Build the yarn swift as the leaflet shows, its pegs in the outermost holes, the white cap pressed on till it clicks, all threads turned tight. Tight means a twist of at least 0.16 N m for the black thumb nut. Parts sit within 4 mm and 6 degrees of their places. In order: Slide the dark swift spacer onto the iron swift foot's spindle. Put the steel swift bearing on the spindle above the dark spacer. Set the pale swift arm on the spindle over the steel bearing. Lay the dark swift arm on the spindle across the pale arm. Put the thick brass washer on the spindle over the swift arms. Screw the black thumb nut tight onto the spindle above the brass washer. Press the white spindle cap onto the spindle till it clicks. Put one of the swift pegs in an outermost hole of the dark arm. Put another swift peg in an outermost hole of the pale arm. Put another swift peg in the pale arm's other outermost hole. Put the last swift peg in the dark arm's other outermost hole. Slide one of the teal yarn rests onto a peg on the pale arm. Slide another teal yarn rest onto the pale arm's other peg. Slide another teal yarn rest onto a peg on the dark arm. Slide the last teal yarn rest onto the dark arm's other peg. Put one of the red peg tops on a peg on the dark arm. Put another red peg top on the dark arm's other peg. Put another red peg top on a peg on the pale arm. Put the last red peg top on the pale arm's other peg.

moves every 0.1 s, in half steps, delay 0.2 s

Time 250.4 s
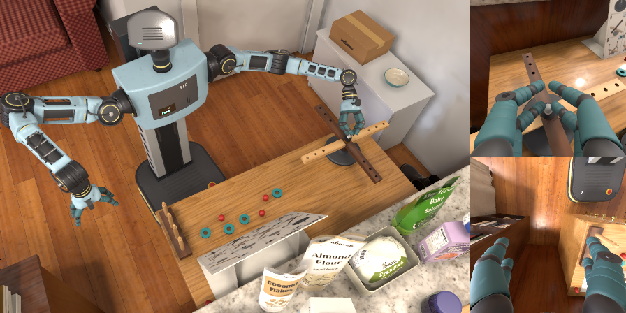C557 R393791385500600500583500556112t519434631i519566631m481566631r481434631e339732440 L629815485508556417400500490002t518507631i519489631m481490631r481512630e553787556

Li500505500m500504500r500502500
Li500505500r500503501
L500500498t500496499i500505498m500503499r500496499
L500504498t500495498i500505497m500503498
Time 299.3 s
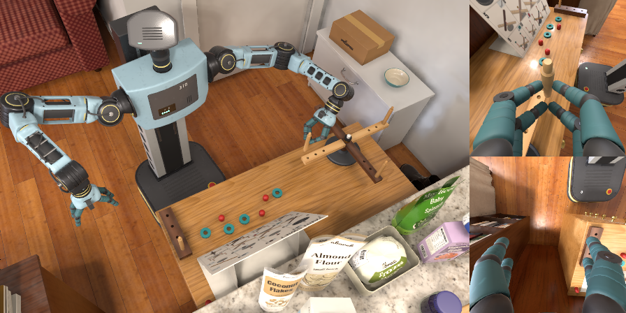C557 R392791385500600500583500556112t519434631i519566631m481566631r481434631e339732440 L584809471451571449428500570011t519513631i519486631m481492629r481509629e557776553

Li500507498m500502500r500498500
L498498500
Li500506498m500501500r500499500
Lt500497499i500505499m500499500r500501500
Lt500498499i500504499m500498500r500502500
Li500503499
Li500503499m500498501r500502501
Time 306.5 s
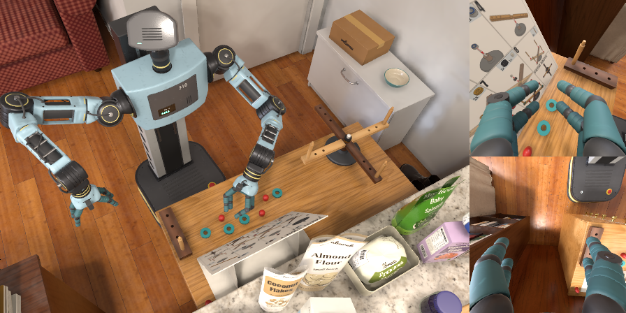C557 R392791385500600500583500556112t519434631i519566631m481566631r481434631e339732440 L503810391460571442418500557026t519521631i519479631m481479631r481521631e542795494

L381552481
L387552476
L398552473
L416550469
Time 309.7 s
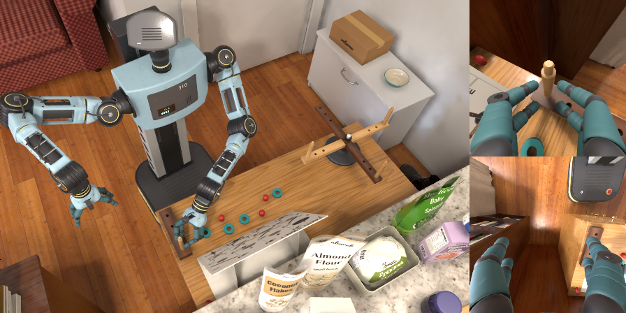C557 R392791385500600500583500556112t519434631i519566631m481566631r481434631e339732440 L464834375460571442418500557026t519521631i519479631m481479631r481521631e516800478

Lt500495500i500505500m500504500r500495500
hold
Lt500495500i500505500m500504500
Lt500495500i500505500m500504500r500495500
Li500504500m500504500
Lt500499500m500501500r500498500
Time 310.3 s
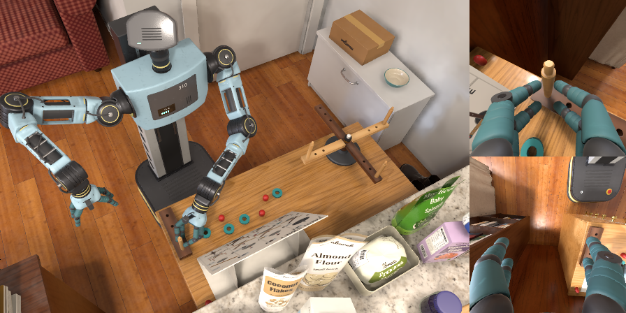C557 R392791385500600500583500556112t519434631i519566631m481566631r481434631e339732440 L464834375460571442418500557015t519515631i519484631m481483631r481516631e516800478

Lt500496498i500507497m500505498r500495498
Lt500493497i500512495m500509496r500491496
L500490502t500492497i500513495m500510496r500490496
L500476502t500491497i500513495m500508497r500492497
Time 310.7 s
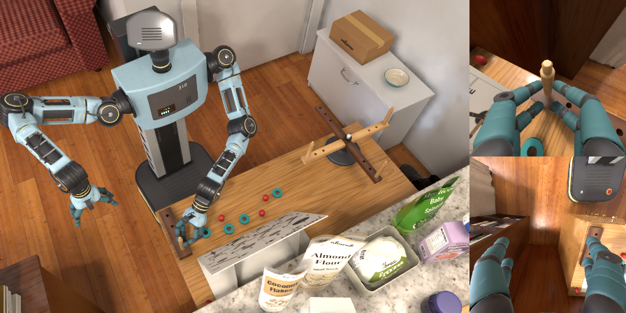C557 R392791385500600500583500556112t519434631i519566631m481566631r481434631e339732440 L464834375460571442418500557011t519514631i519486631m481489629r481510629e516800478

L500460502e511484493
L502450504
L505440508t500492497
L510424515
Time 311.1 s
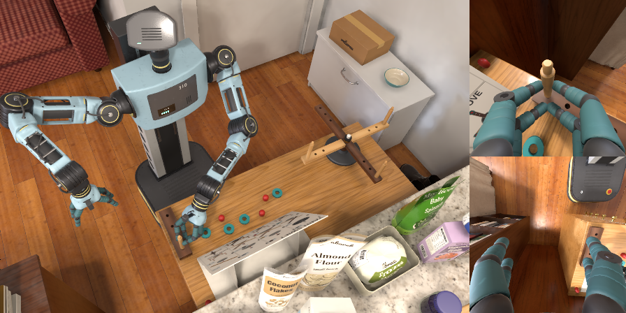C557 R392791385500600500583500556112t519434631i519566631m481566631r481434631e339732440 L464829375460571442418500557010t519513631i519487631m481493628r481506628e517798477

L521412528t500493497i500511496m500502499r500498499
L537402542
L552404557
L564410567e566482533
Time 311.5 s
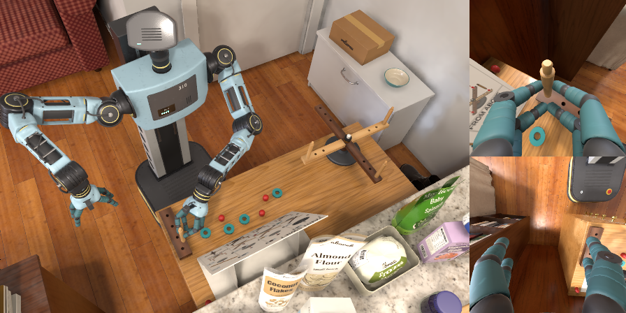C557 R392791385500600500583500556112t519434631i519566631m481566631r481434631e339732440 L468814379460571441417500556011t519513631i519486631m481493628r481506628e523795477

L573422575e569484543
L579430578t500492497i500513495m500504499r500496498e568486551
L583440581502496502500e565492557
L586446583502490502500
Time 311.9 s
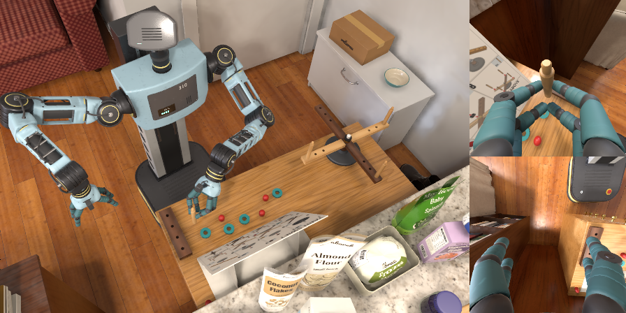C557 R392791385500600500583500556112t519434631i519566631m481566631r481434631e339732440 L480799391460570441417501556010t519513630i519486631m481493628r481506628e536793485

L590454585502484500500
L592458585502482500500i500512495m500503499r500497499
L594462584502482500500
L594468584502482500500
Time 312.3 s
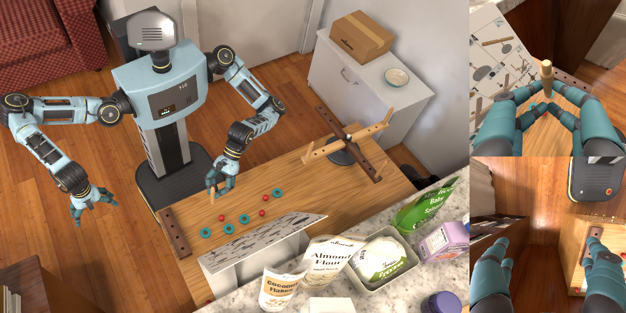C557 R392791385500600500583500556112t519434631i519566631m481566631r481434631e339732440 L497790406465570438413500549010t519513630i519486631m481493628r481506628e547792497

L596472586502482500500t500493498m500502499r500497499
L596476586500482500500i500511496
L598478588500480500500r500498499
L598482588502480500500t500494497i500510496m500501499e527474616
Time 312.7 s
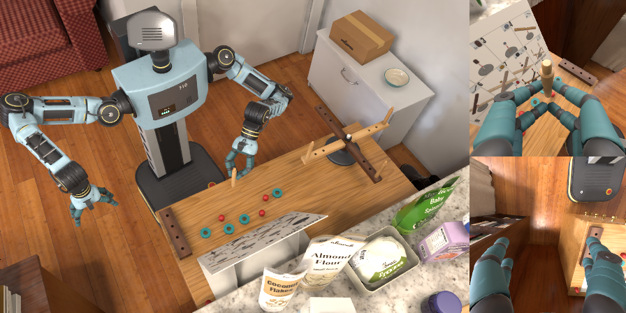C557 R392791385500600500583500556112t519434631i519566631m481566631r481434631e339732440 L514784421472570434408500539011t519513631i519486631m481493628r481506628e555790514

L596486588502480500500t500495498i500509497m500500499r500499500e519466621
L596490588502482500500i500508497m500499500r500501500e508466624
L598494590502482500500t500494498i500510496m500502499r500499499
L598496590502480500500t500493497i500512495m500503499r500497498
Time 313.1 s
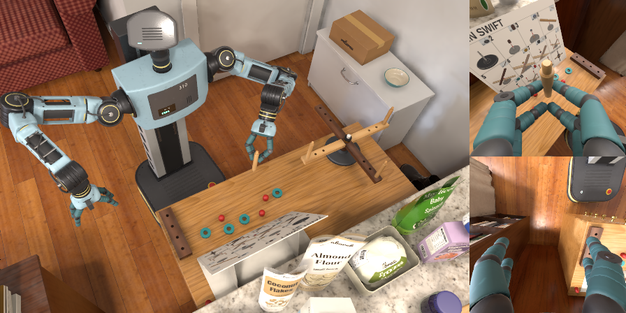C557 R392791385500600500583500556112t519434631i519566631m481566631r481434631e339732440 L532781436481570431404500527011t519513631i519486631m481492628r481507628e559785535

L594498590502480500500t500492497i500513495m500504499r500496498e475458619
L590500591502482498500m500504499e465504584
L591504593502482498500r500496499e456554553
L591508595502480500500e453574531
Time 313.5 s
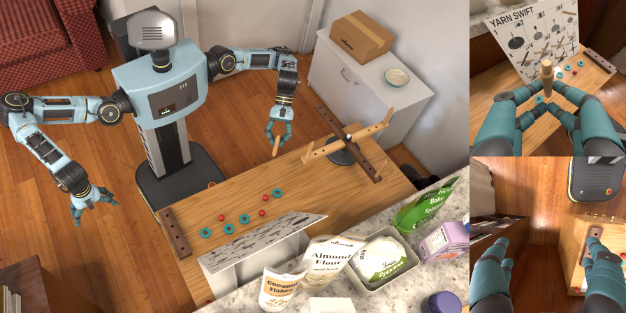C557 R392791385500600500583500556112t519434631i519566631m481566631r481434631e339732440 L550781451489570430401500516010t519513631i519486631m481493628r481506628e555780556

L591514599502478500500e450570524
L588516601502480500500
L586520601504480500500
L582524602504480500500t500493498i500511496m500502499r500498499
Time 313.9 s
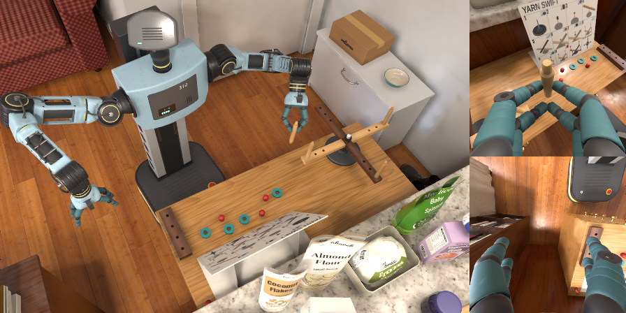C557 R392791385500600500583500556112t519434631i519566631m481566631r481434631e339732440 L566782468497569428400500504010t519513631i519486631m481493628r481506628e546794561

L578528604504478500500t500494498
L574530607502480500500i500510496m500501499r500499499
L568534609502480500500
L564536610502480500500i500509497m500501500r500499500
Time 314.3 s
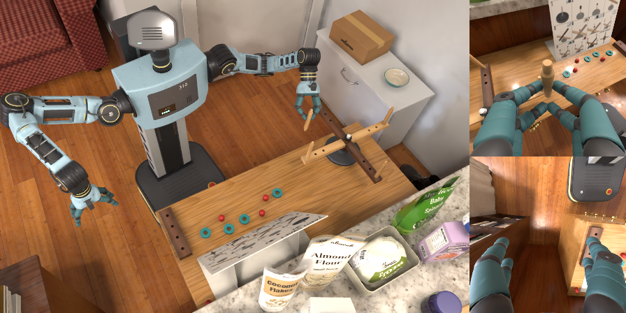C557 R392791385500600500583500556112t519434631i519566631m481566631r481434631e339732440 L581787486505570429400499492011t519513631i519486631m481493628r481506628e538801564

L559542612504478500500i500510496
L551546613504480500500m500502499r500498499
L543550614502482500500
L535554615502486500500e459504531
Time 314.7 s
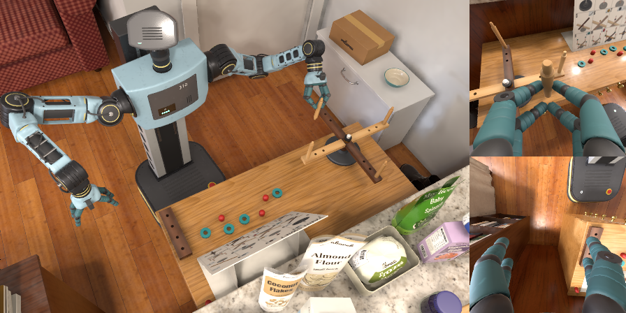C557 R392791385500600500583500556112t519434631i519566631m481566631r481434631e339732440 L593794505514570430402499480011t519513631i519486631m481493628r481507628e532805566

L528554612502490500500m500501500r500499500e458494541
L517552603e462494534
L507546586502496500500e470500521
L501540566
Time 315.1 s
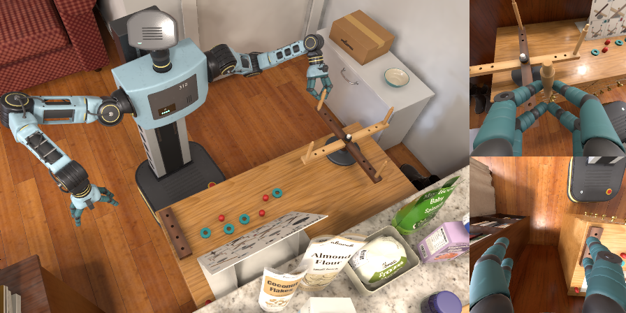C557 R392791385500600500583500556112t519434631i519566631m481566631r481434631e339732440 L599803525518570431403499474011t519513631i519486631m481492628r481507628e525806571

L497528543
L496516523t500495498i500509496m500501499r500499499
Li500508497
Lm500499500r500500499
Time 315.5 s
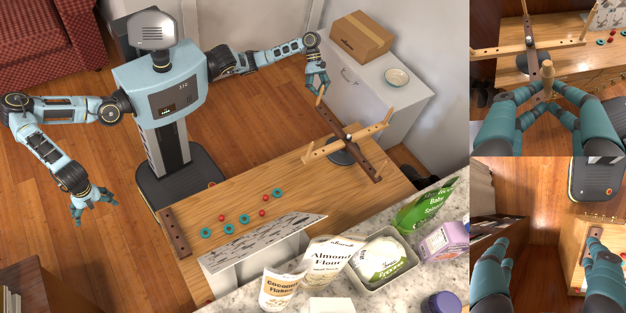C557 R392791385500600500583500556112t519434631i519566631m481566631r481434631e339732440 L599809534519570431404500473011t519513631i519486631m481492628r481507628e522807573

Lt500494498i500509496m500501499r500499499
Lt500493498i500512496m500504499r500497499
Lt500492497i500513495m500505498r500496498
Lt500491497r500495498
Lt500492497i500512495r500496499
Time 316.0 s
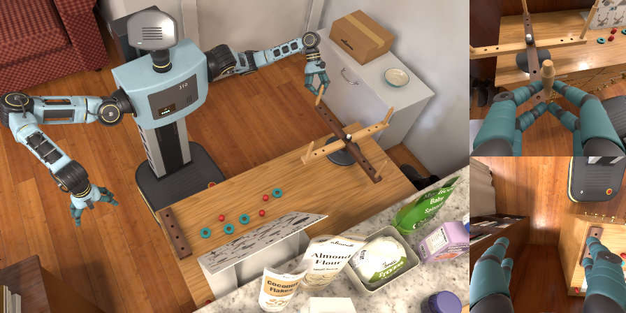C557 R392791385500600500583500556112t519434631i519566631m481566631r481434631e339732440 L599809534519570432404500473010t519513631i519487631m481493628r481506628e521807573

Lm500503499r500497499
Lt500493498i500511496m500502500
Lt500494498i500510497m500501500r500499500
Li500509497
Lt500495498i500508497m500500499r500501500
Li500507497m500499500r500501500
Lt500496499i500506498m500498501r500502501
hold
Lt500495498i500508497m500501500r500499500
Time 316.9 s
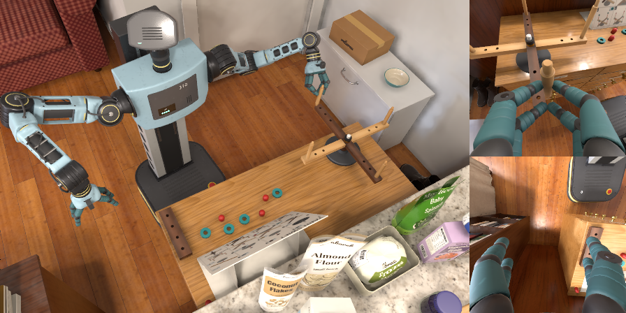C557 R392791385500600500583500556112t519434631i519566631m481566631r481434631e339732440 L599809534519570432404500473011t519513631i519486631m481492628r481508628e521807573

Lt500495498m500500499r500499499
Lt500496499i500507498m500499500r500501500
Li500506498
Li500507497r500501500
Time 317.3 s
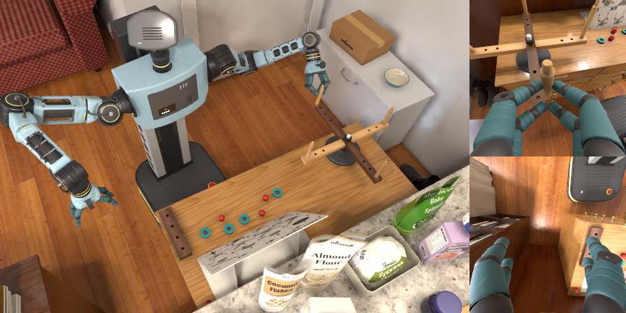C557 R392791385500600500583500556112t519434631i519566631m481566631r481434631e339732440 L599809534519570432404500473011t519513631i519486631m481492629r481508629e521807573

hold
hold
L513510505i500506498
L527520509500500498500
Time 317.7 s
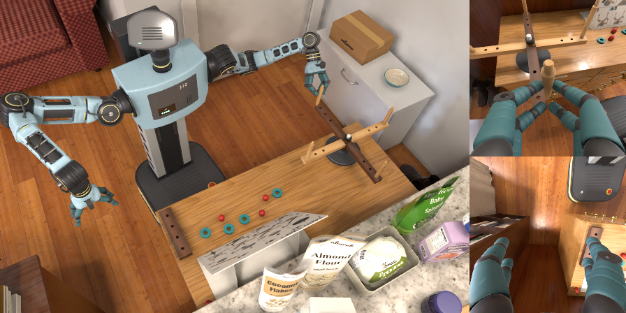C557 R392791385500600500583500556112t519434631i519566631m481566631r481434631e339732440 L599809534519570432404500473011t519514631i519486631m481491629r481509629e521807573

L531526509
L525522507
L515518504
L506514503
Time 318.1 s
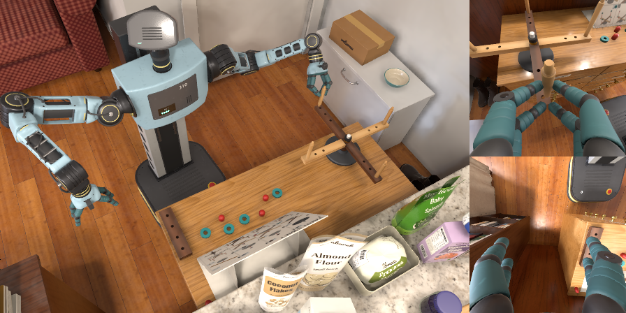C557 R392791385500600500583500556112t519434631i519566631m481566631r481434631e339732440 L603812535519570431404500473011t519514631i519486631m481491629r481509629e524806572

L500512502
L498514500
L498514500
L500514500
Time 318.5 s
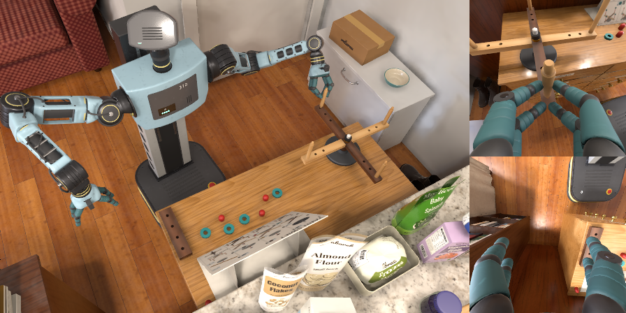C557 R392791385500600500583500556112t519434631i519566631m481566631r481434631e339732440 L605815535519570431404500473011t519514631i519486631m481491629r481509629e523806572

L500514502
L500514502
hold
hold
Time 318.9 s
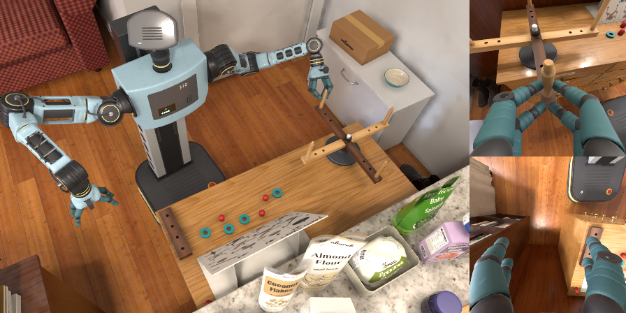C557 R392791385500600500583500556112t519434631i519566631m481566631r481434631e339732440 L605818535519570431404500473011t519514631i519486631m481491629r481509629e523807572

L498500500
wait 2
Lt500497499i500504499
Lt500499500i500501500
Lt500501500i500499500m500499500r500501500
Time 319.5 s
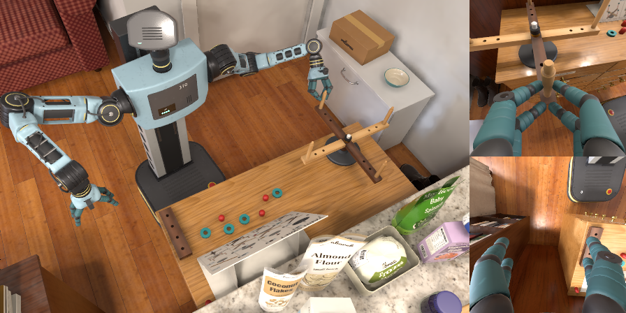C557 R392791385500600500583500556112t519434631i519566631m481566631r481434631e339732440 L605819535519570432404500473012t519514631i519486631m481491629r481509629e522807572

Lt500503500i500497500m500496500r500504500
Lt500505499i500495499m500494500r500506500
Lt500509499i500491499m500490501r500511501
Lt500507500i500493500m500490502r500510502
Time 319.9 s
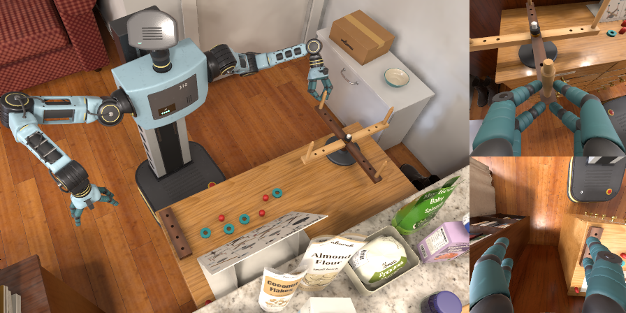C557 R392791385500600500583500556112t519434631i519566631m481566631r481434631e339732440 L605819535519570432404500473018t519517631i519483631m481487629r481512629e522807572

Li500496500r500508502
Lm500495501
Lr500503501
hold
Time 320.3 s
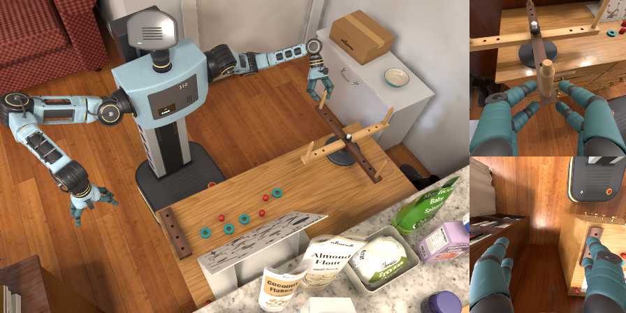C557 R392791385500600500583500556112t519434631i519566631m481566631r481434631e339732440 L605819535519570432404500473031t519524631i519477631m481478631r481522631e522807572

hold
L492492523t500509500i500491500m500491500r500510500
L485484548
L475476565m500492500
L471470564m500496500e481484526
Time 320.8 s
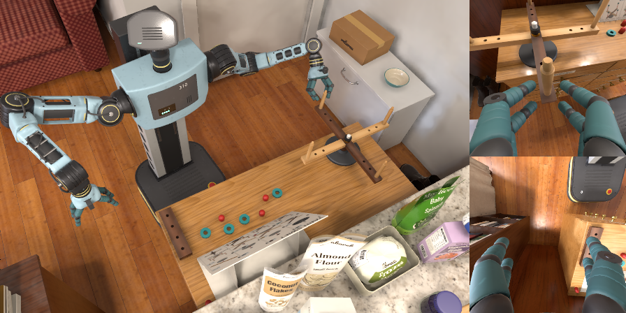C557 R392791385500600500583500556112t519434631i519566631m481566631r481434631e339732440 L604818539519570432404500473043t519530631i519471631m481471631r481529631e522807573

L465462546e477484527
L460456520
L455448489500502500500
L449442459500506500500
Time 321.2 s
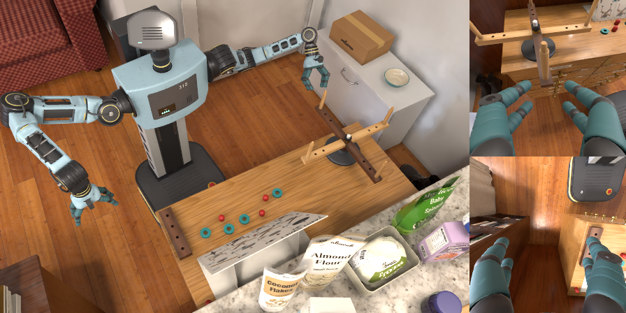C557 R392791385500600500583500556112t519434631i519566631m481566631r481434631e339732440 L598811548520570432404501473048t519532631i519468631m481468631r481532631e518805577

L446440431498510500500
L444442410496516500500
L444448395496518500500
L447454387494520501500
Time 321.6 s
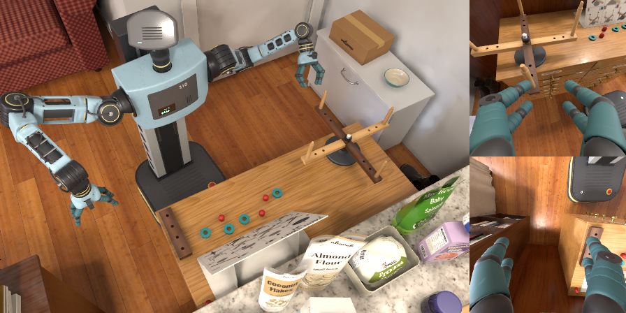C557 R392791385500600500583500556112t519434631i519566631m481566631r481434631e339732440 L588801538517570431403501477048t519532631i519468631m481468631r481533631e516806576

L449460383494520501500
L449466381494522501500
L449472379494522499500
L450478377494520501500
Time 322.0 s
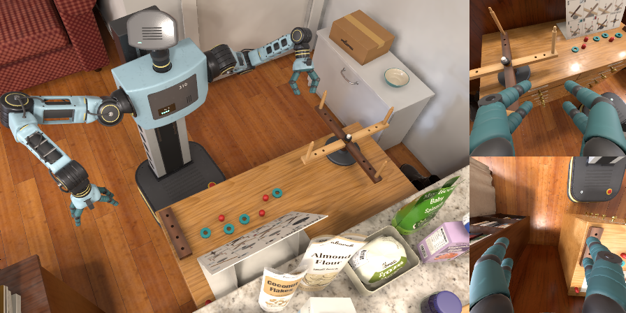C557 R392791385500600500583500556112t519434631i519566631m481566631r481434631e339732440 L578794517509569428401501489048t519532631i519468631m481468631r481533631e519807574

L450482377492520501500e533492488
L450484377492520501500
L449488379492520501500
L447492379494520501500
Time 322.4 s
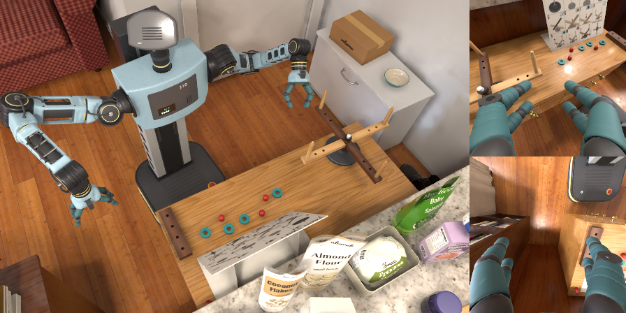C557 R392791385500600500583500556112t519434631i519566631m481566631r481434631e339732440 L569790495500567426400501501048t519532631i519468631m481468631r481533631e526805572

L445498379494520501500
L445502379492520501500
L443504380492520501500
L441508382492520499500
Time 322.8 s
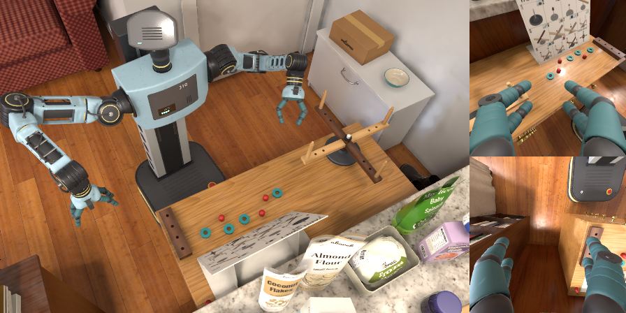C557 R392791385500600500583500556112t519434631i519566631m481566631r481434631e339732440 L559790473490565425401500513048t519532631i519468631m481468631r481533631e535800568

L437512384492520499500
L435514384492518501500
L433518389492518503500
L434524393494518503500
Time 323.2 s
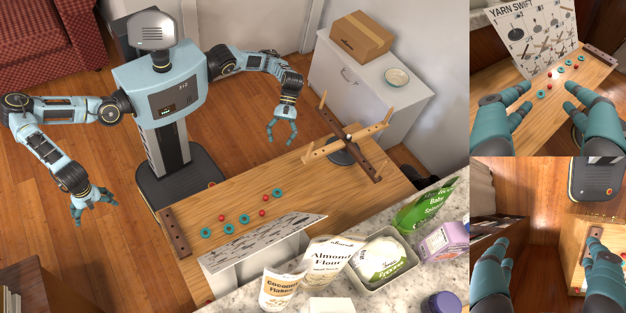C557 R392791385500600500583500556112t519434631i519566631m481566631r481434631e339732440 L547792452481563425403501526048t519532631i519468631m481468631r481533631e548790561

L432528397494518503500
L426530397492518501500
L421534400492520501500
L415536403494520501500
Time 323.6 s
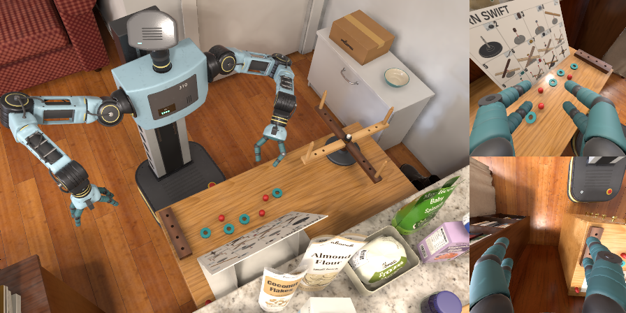C557 R392791385500600500583500556112t519434631i519566631m481566631r481434631e339732440 L535797433471561426407500536048t519532631i519468631m481468631r481533631e554791545

L411540407494520501500
L410544411494518501500
L408548417494518503500
L407552424494518503500
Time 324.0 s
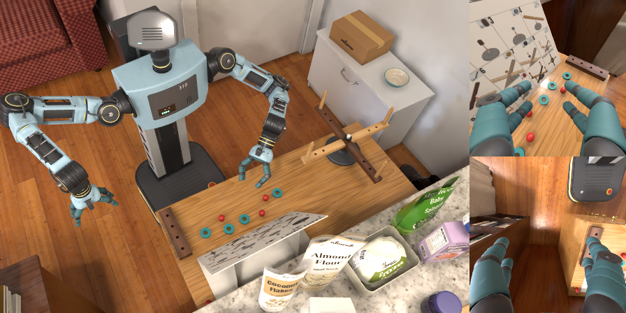C557 R392791385500600500583500556112t519434631i519566631m481566631r481434631e339732440 L519805415462558428412500547048t519532631i519468631m481468631r481533631e550801525

L406558430496514500500
L404562434496510500500
L405568440498506500500
L407574444
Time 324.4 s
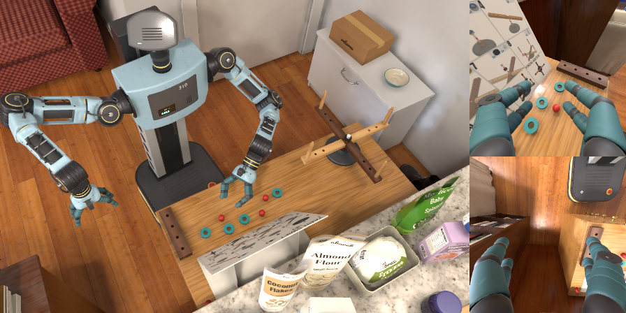C557 R392791385500600500583500556112t519434631i519566631m481566631r481434631e339732440 L502815402454556431417500556048t519532631i519468631m481468631r481533631e542807512

L418576453
L433572459
L452562469
L469550475
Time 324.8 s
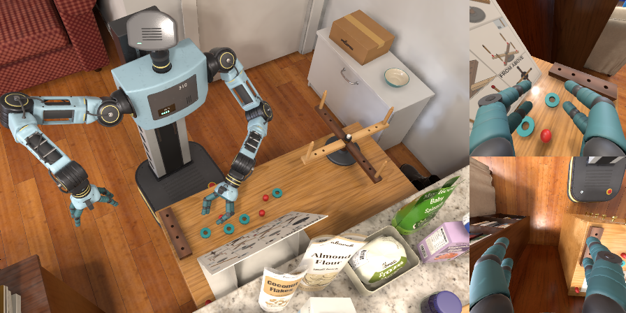C557 R392791385500600500583500556112t519434631i519566631m481566631r481434631e339732440 L487828393453556432418500557048t519532631i519468631m481468631r481533631e532812503

L485530488
L493514495
hold
hold
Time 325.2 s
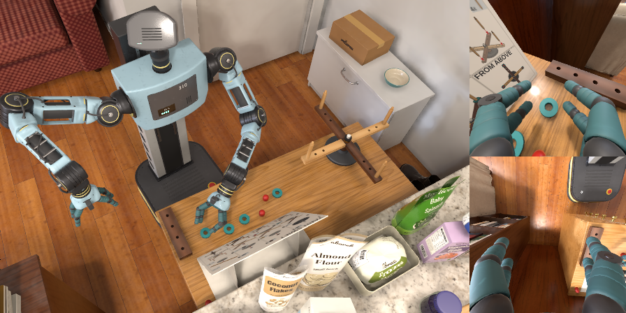C557 R392791385500600500583500556112t519434631i519566631m481566631r481434631e339732440 L483835389453556432418500557048t519532631i519468631m481468631r481533631e528813501

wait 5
L502498504
hold
hold
hold
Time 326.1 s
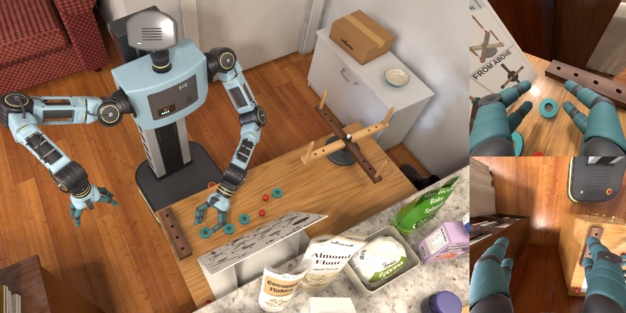C557 R392791385500600500583500556112t519434631i519566631m481566631r481434631e339732440 L483835389453556432418500557048t519532631i519468631m481468631r481533631e528813501

L496516498
L491534493
L489544491
L493542495
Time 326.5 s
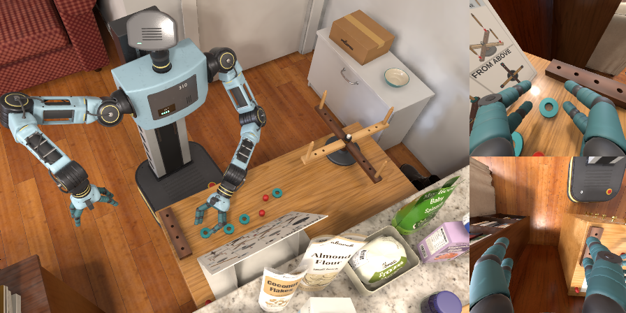C557 R392791385500600500583500556112t519434631i519566631m481566631r481434631e339732440 L482838389453556432418500557048t519532631i519468631m481468631r481533631e527814500

L496536498
L500532500
L500520500
L500508502
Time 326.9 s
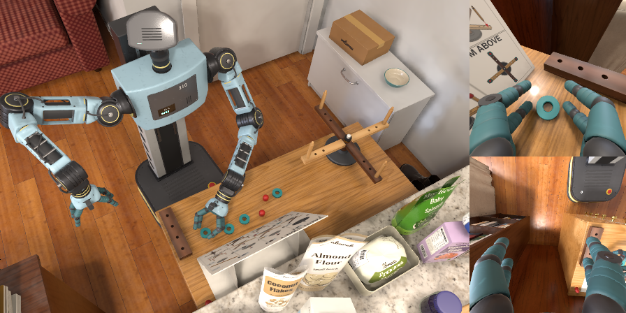C557 R392791385500600500583500556112t519434631i519566631m481566631r481434631e339732440 L481845388453556432418500557048t519532631i519468631m481468631r481533631e524815500

hold
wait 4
L498500502
L498502500
hold
